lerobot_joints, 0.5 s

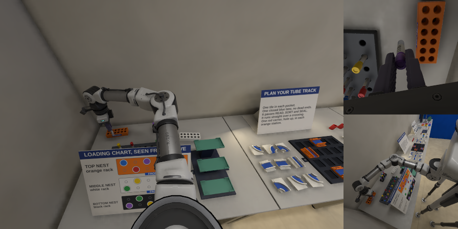R joints -5 98 -99 76 102 -83 142, 686 414 934, -2 1 -100, 89 45 -2, 15. Torso joints 667. Base. Camera 253 8 1465, 74 7 -67, 9 -100 0
{"j1.pos": -5.0, "j2.pos": 98.5, "j3.pos": -99.4, "j4.pos": 76.0, "j5.pos": 102.0, "j6.pos": -82.7, "j7.pos": 142.4, "grip.pos": 13, "t1.pos": 667.2, "forward.pos": 0.0, "left.pos": 0.0, "turn_left.pos": 0.0}

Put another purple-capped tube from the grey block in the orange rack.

{"j1.pos": -13.9, "j2.pos": 94.4, "j3.pos": -99.8, "j4.pos": 54.2, "j5.pos": 100.5, "j6.pos": -84.2, "j7.pos": 141.3, "grip.pos": 10, "t1.pos": 667.3, "forward.pos": -0.2, "left.pos": -0.2, "turn_left.pos": 0.0}
